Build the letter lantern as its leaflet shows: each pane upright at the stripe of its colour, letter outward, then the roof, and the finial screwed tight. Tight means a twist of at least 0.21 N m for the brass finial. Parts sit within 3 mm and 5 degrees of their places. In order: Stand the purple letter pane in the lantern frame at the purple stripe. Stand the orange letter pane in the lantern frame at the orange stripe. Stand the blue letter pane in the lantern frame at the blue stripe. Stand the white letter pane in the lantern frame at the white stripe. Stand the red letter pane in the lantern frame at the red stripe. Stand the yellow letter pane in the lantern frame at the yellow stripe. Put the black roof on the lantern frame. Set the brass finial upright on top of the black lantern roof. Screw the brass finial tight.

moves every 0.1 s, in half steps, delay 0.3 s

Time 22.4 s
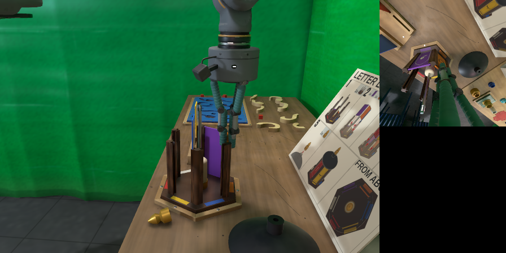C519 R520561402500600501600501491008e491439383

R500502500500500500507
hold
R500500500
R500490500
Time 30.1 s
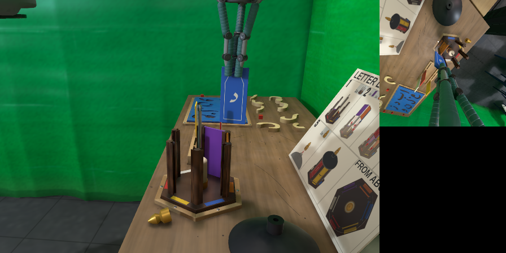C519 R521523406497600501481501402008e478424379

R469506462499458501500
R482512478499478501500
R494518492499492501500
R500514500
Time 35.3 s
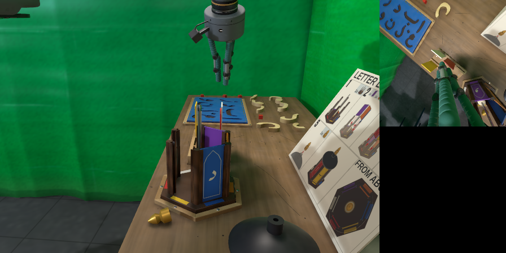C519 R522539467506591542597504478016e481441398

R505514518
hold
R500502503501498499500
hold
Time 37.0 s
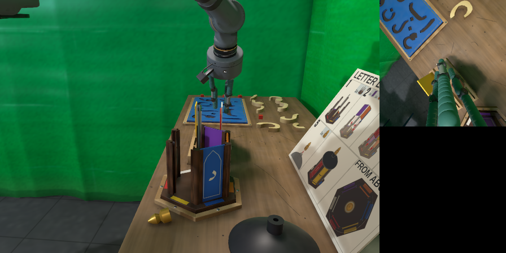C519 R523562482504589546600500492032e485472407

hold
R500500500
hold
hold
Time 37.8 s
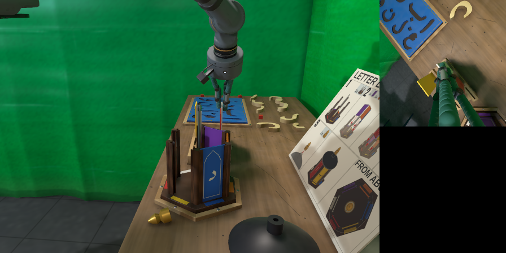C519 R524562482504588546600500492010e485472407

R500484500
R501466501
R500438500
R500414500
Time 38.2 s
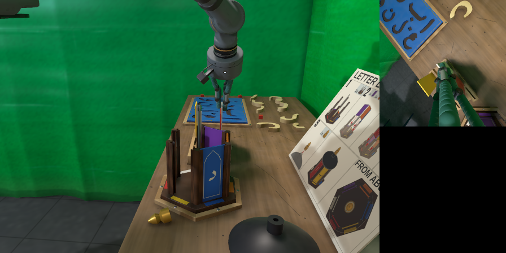C519 R523562482504588546600500492009e485472407

R499396499
R499390499
R498390493499502501500
R495398485500506500500
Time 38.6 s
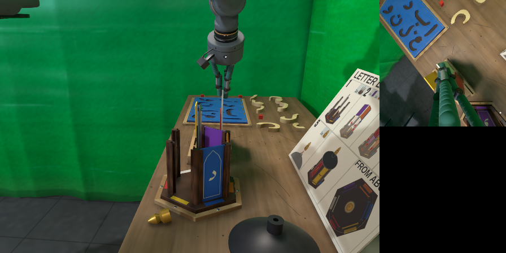C519 R524549482504588547600499492009e484462406

R487434467500514500500e478420467
R479470449499524501500
R477488439500528503500
R470494428499534501500
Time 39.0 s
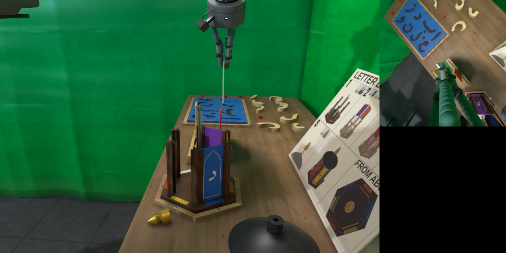C519 R523525481506588547599499490008e481448403

R462502410497542500500
R456504399497546500500
R457504395497548503500
R458506396497548503500
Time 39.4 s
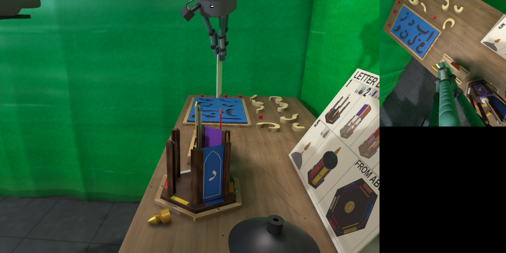C519 R519521467515588546595500468009e473430394

R460508400496548502500
R462506407496546502500
R464506414496542502500e421488499
R468506418496538502500e423496499
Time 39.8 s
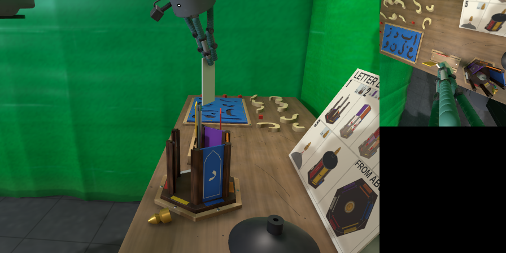C519 R510521445530587538578501437009e459416385

R474506426496534502500e429504499
R478506438496528499500e439510497
R488512462496518499500e463516502
R498516485e486518506
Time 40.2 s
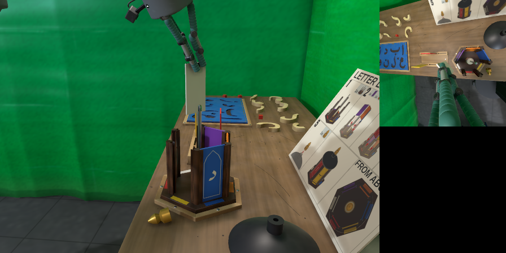C519 R502522427539588527555502416009e443413384

R504512496e493514505
Re496508502
hold
R499500499
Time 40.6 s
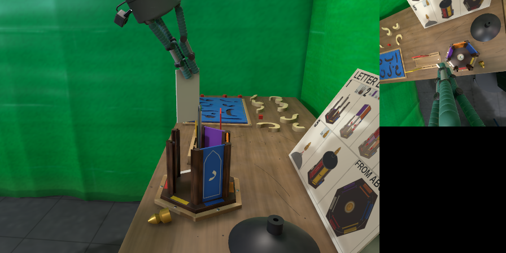C519 R498525418543588520543500410008e435415384

hold
hold
hold
hold
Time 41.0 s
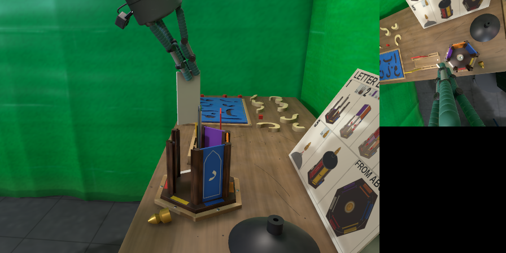C519 R499526418543588520542500409008e434416384

R501504499
R501510496
R500516497
R500520497500502500500
R500530500
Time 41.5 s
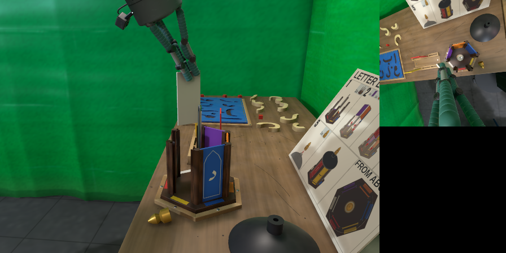C519 R499526418543588520542500409008e434416384

R501552501
R503584500
R509506508499500501500
R512494513
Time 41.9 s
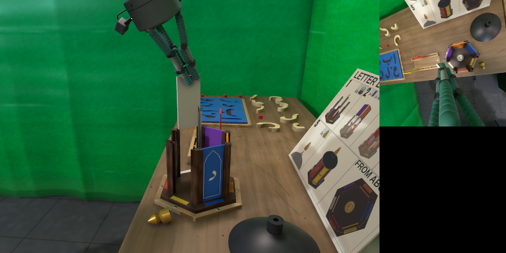C519 R499528417544587521542500409008e434419384

hold
hold
hold
hold
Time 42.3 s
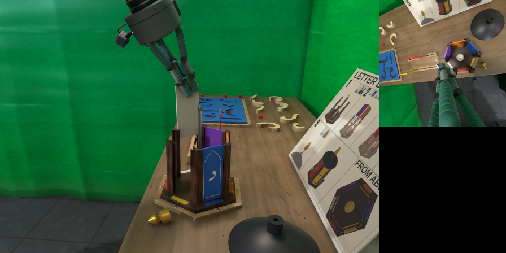C519 R499532418543588520542500409009e434422385

hold
hold
R497500497
R498498496501502499500
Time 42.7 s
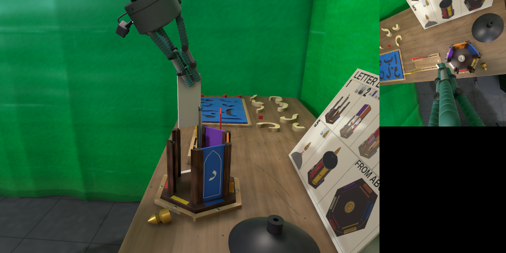C519 R500529418545587521543500410008e433420384

R500496494
R498496496499502499500
hold
hold
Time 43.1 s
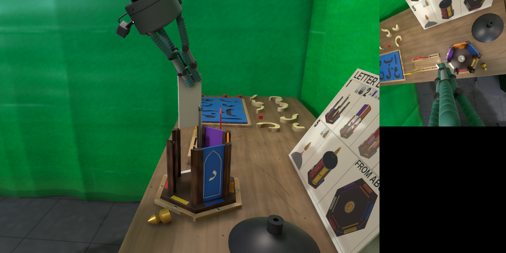C519 R500529418545587521542500409008e433420384

hold
hold
R499502499
R497506497
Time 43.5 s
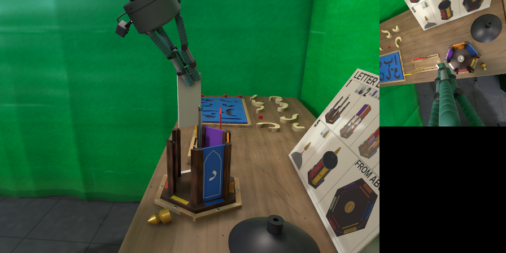C519 R499528418546587520541500409008e431421384

R499508499
R499508501
R500508500
R500508500
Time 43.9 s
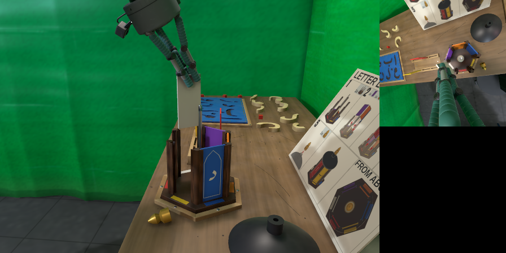C519 R499529417546587520541500409008e431421383

R500504500
R500502500
hold
hold
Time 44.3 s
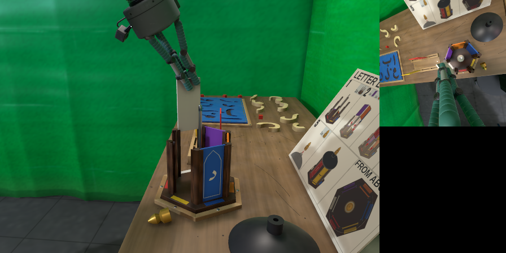C519 R499531417546587520541500409008e431423383

hold
R500516500
R500532500
R503544500
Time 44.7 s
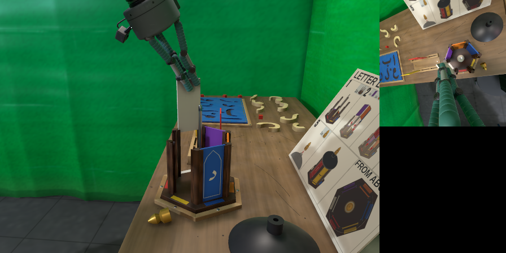C519 R499531417546587520541500409008e431424383

R501550499
R501554499
R500554500
R500554500500500500500
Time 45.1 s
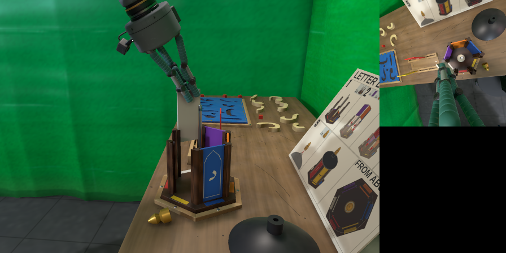C519 R499539418545587520541500409008e432429384

R501554499
R503552500
R500546500
R500532500
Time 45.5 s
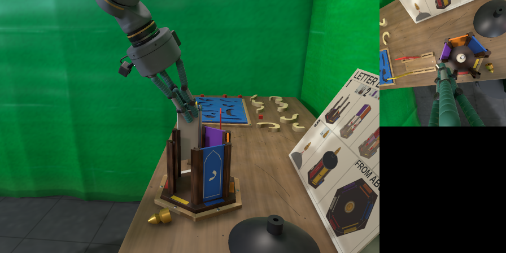C519 R499552417545587520541500409008e432442383

R499524499
hold
R501522501499500504500
hold
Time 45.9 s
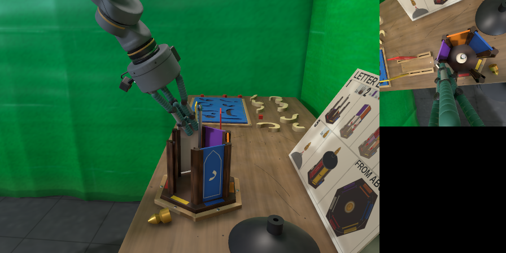C519 R499558417546586521541500409008e432451381

hold
hold
hold
R499504501499500501510
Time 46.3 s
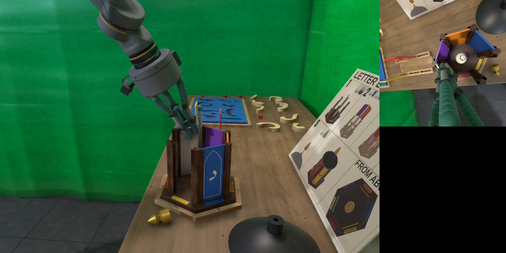C519 R499561417545587521541501409008e433453381

R499504501499500501507
hold
hold
R500496503
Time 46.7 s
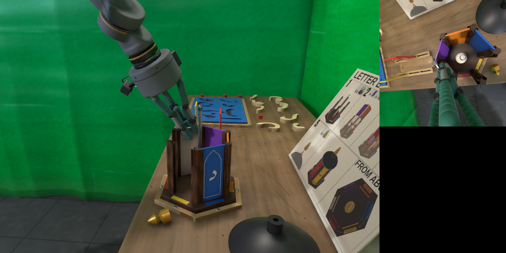C519 R499561417545587521541501409013e433453382

R500484503
R499466504
R500436506500502500500
R506416511499512501500
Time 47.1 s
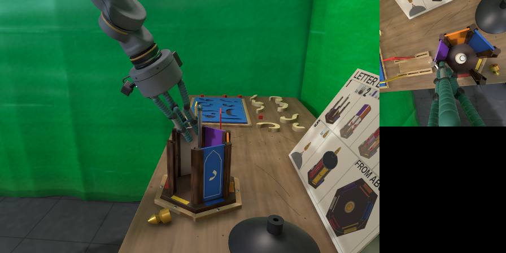C519 R499561417545587520541500409016e434453382

R514436523497540513500
R524466540494566524500
R530488551496580529500
R529502555500582527500
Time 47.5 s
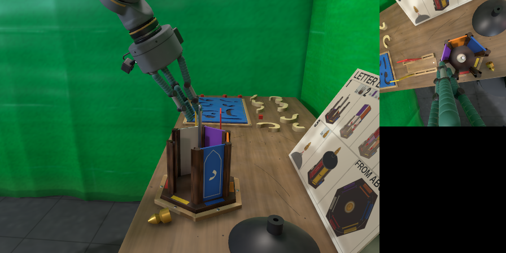C519 R500547419545588516533500406016e432441384

R526506552506582527500
R524506551511582526500
R526506555517582523500
R527506556520582520500
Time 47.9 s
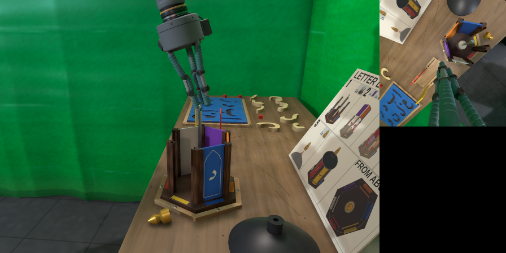C519 R506545430528596493474500403016e443444401

R526506558522582517500
R526506558525580514500
R526506555526576510500
R527504551527570505500
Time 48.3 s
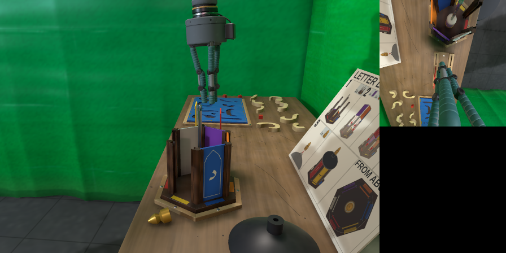C519 R512546442505600494422500438016e462456410

R522502544523558501500
R518502534518546500500
R511502523513532498500
R508502512507518498500
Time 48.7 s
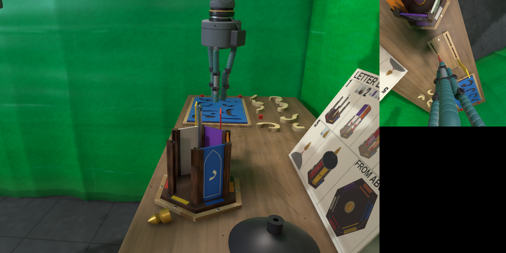C519 R518547453499599511401500489016e473465409

R503500508504508498500
hold
hold
hold
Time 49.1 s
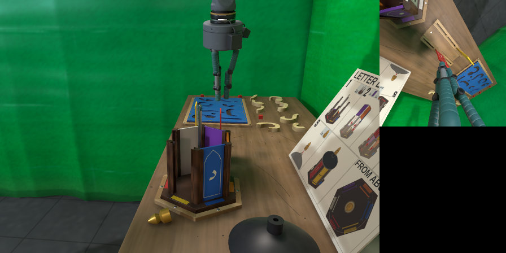C519 R520548458502598518401500510016e472468408

hold
R502508504500500500516
R501520511
R501536520500498500500
R500548527
